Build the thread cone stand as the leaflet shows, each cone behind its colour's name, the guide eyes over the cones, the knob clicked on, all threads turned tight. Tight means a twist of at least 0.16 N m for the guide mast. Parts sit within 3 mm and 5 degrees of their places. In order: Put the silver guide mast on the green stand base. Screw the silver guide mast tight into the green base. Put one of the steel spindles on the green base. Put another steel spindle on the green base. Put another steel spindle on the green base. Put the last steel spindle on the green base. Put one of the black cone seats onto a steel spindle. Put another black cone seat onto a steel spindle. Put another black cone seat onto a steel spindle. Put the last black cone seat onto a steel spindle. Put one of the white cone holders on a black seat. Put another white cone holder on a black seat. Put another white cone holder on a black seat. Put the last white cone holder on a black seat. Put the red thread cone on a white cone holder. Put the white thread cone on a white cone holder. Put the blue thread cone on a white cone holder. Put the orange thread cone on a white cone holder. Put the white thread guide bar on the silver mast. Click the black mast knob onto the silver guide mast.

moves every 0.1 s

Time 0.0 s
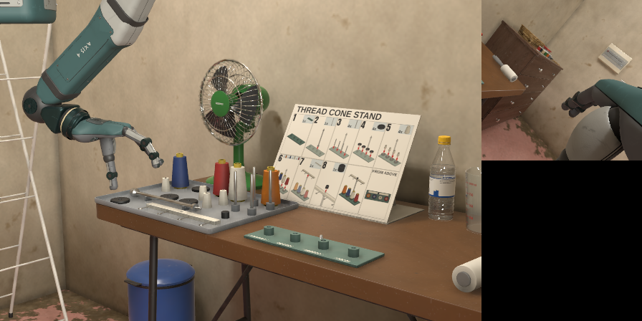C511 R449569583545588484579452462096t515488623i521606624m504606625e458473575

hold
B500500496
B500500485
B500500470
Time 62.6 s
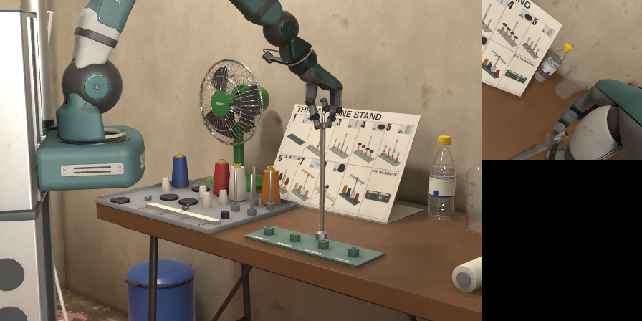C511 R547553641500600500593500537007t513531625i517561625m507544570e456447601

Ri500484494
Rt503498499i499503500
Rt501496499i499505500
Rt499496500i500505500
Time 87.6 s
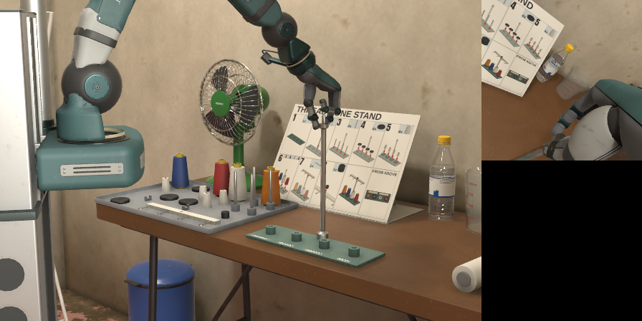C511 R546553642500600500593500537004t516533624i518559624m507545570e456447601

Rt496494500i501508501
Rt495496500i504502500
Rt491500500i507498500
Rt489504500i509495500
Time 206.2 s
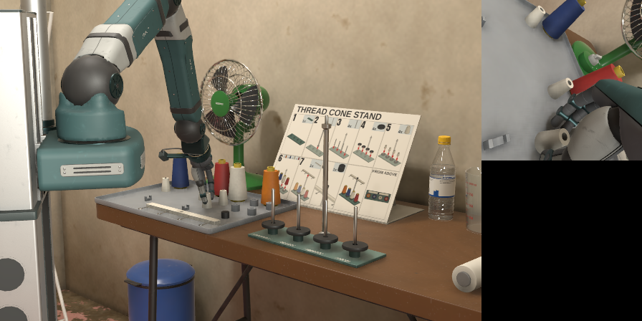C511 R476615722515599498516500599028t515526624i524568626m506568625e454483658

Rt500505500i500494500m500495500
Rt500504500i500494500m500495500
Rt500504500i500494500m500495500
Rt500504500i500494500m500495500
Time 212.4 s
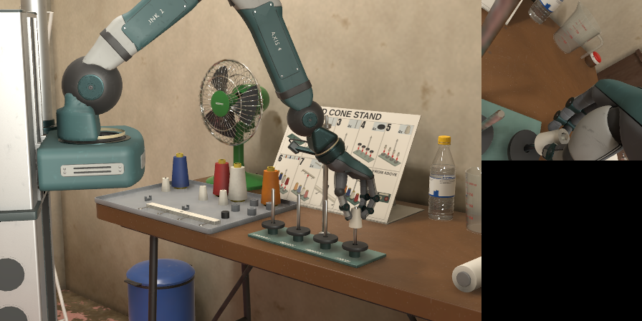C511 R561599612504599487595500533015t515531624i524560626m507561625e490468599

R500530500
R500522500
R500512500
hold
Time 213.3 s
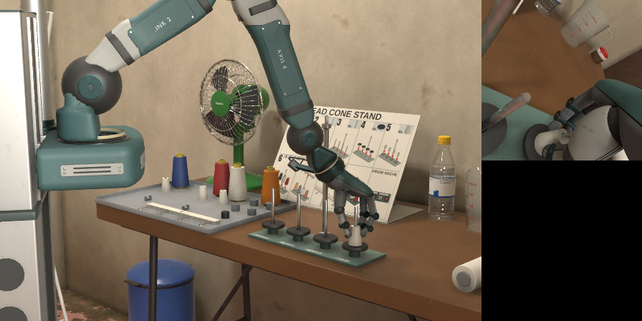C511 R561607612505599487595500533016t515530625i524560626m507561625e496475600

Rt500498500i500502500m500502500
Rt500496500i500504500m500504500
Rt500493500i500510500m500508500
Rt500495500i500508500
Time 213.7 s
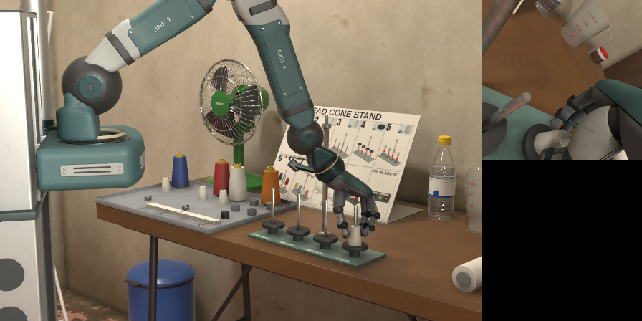C511 R561607612505599487595500533028t515525625i524568626m507567625e496475600

Rt500498500
Ri500501499m500501500
R499492500
R499478500i500499500
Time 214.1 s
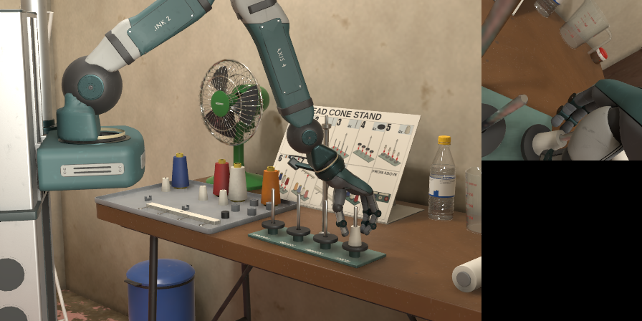C511 R561605612504599487595500533031t515524625i524570625m507570625e495474600

R498463501
R497453501500499500500
R495447503
R491446505500499500500
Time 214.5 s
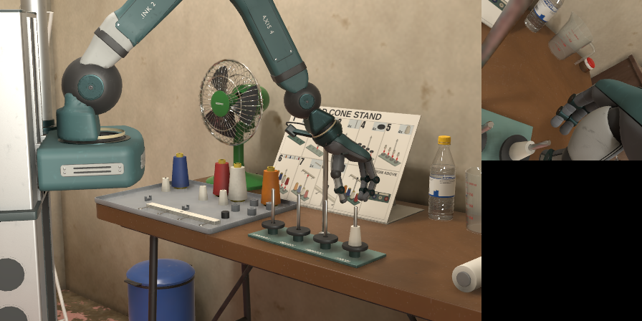C511 R560585613505599487594499534031t515524625i524569626m507570625e483462599

R484448508500498501500
R476453512500496501500
R468464516500495500500
R459480521500493500500
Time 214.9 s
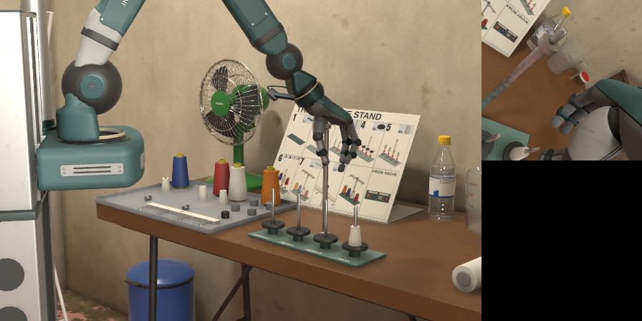C511 R551569617506599487593499538031t515524625i524569626m507570625e465450597

R454494525500491501500
R453504529500490501500
R455508533500489501500
R458510538500487501500
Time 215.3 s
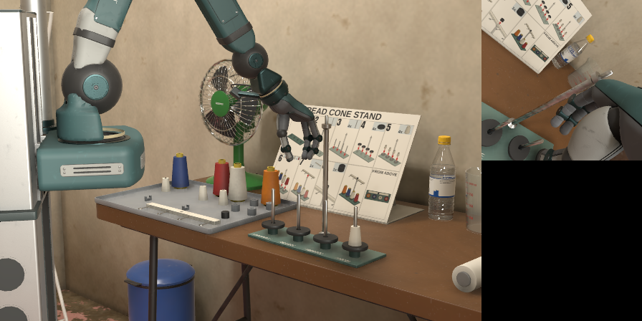C511 R530569630508599488585500552031t515524625i524569626m507570625e454446599

R462510542500486501500
R465510545500486501500
R468510549501485500500
R471510552501485500500
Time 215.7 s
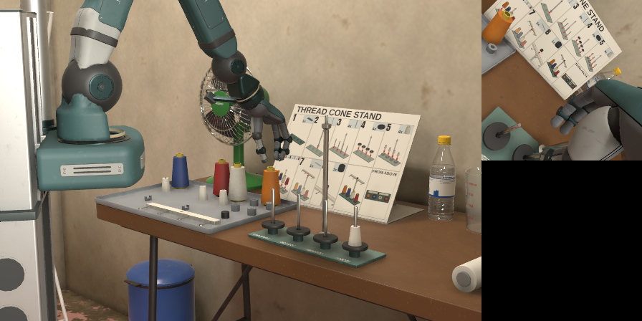C511 R518572645510599489574500567031t515524625i524569626m507570625e452446604

R473510553500485500500
R474510554500485501500
R474509554500485500500
R474509554501486500500
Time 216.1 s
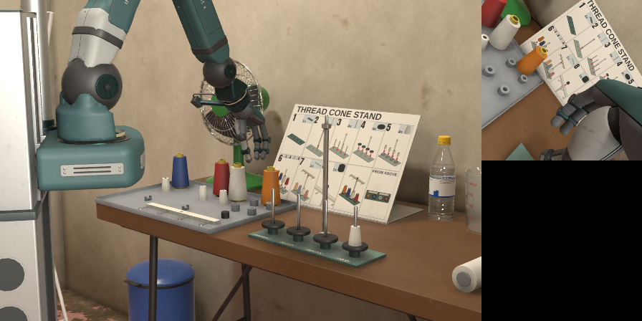C511 R507576668512599491556500583031t515524625i524569626m507570625e454449613

R473510553501487500500
R473510553501487500500
R474509554500487500500
R474509553500488500500
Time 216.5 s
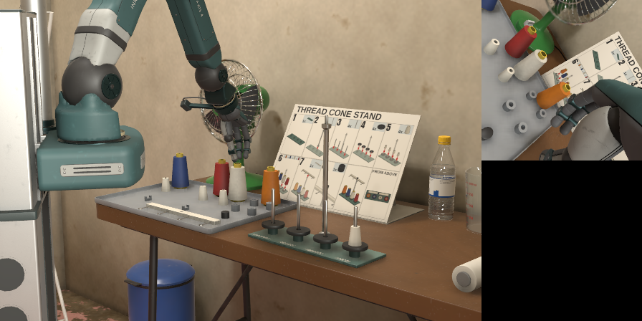C511 R499579687514599493543500591031t515524625i524569626m507570625e454453624

R474510553501489500500
R473510552501489500500
R473509552501490500500
R474509552501490500500
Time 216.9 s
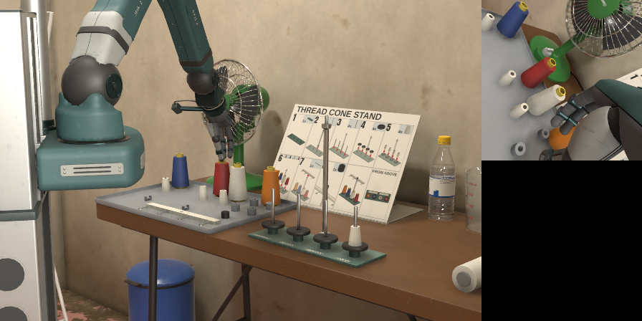C511 R488583710514599496527500596031t515524625i524569626m507570625e453459635

R474510552500491500500
R474510552500491500500
R475511551501492500500
R475513549501492500500
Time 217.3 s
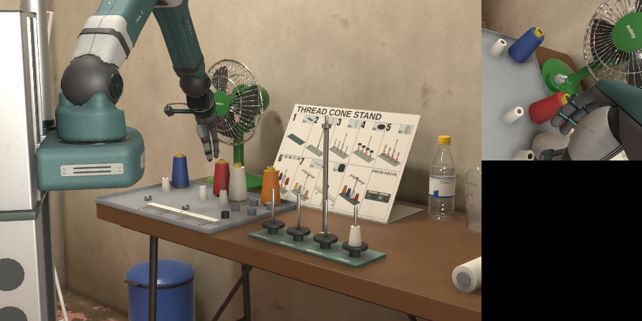C511 R480587729515599497516501599031t515524625i524569626m507570625e451468647

R478519543501494500500
R483529533501495500500
R489534521501497500500
R493534511
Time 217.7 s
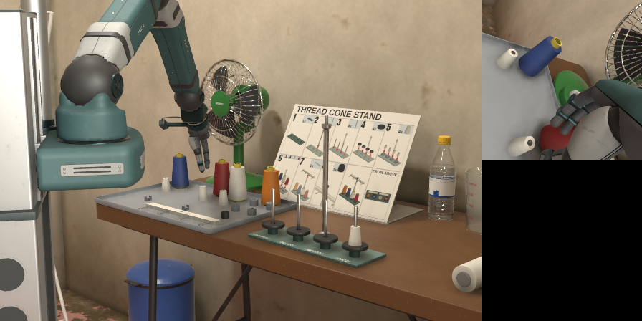C511 R473599743515599498509501600031t515524625i524569626m507570625e449480658

R497525504
R499513501
hold
hold
hold
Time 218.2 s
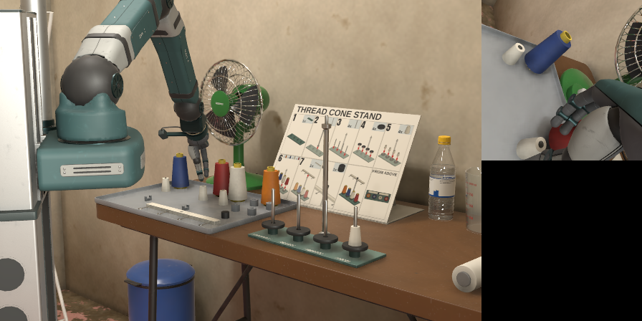C511 R472604744515599499508500600031t515524625i524569626m507570625e450484661

R500512499t500499500i500502500m500501500
R501524499
R501528499
R500523500
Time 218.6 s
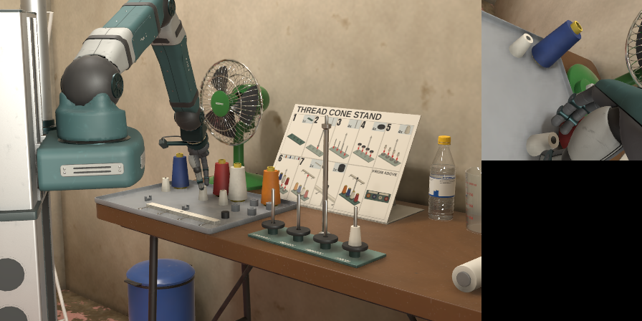C511 R473612744515599498509500600033t515523625i524571626m507570625e451490663

R500514499
hold
hold
hold
Rt500506500i500494500m500495500
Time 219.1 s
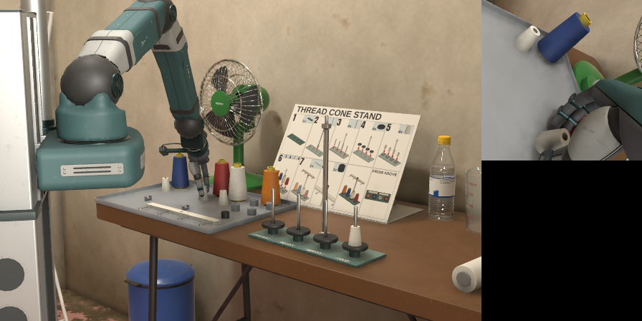C511 R473615744515599499509500600033t515523625i524571626m507571625e451492665

hold
Rt500506500i500494500m500495500
Rt500505500i500494500m500495500
Rt500505500i500494500m500495500
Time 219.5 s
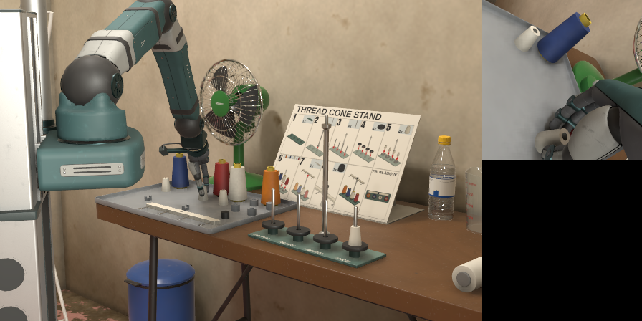C511 R473615744515599499509500600019t515530625i524564626m507564625e451492665

Rt500503500i500494500m500495500
Rt500503499i499498499m500499499
R500500500t500508497i499497498m499498498
Rt501512496i499496498m499497498
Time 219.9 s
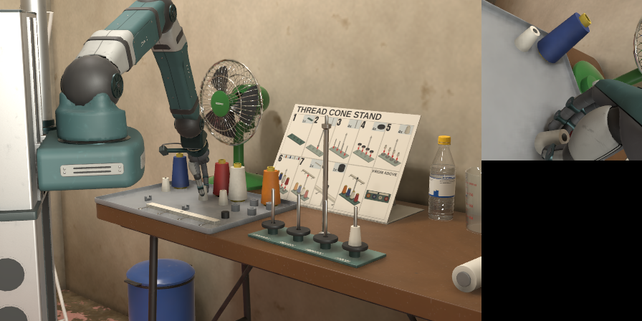C511 R472615744515599499509500600017t515530625i524561626m507562625e451492665

hold
R500497500i499494498m500496498
R500485500
R500469499
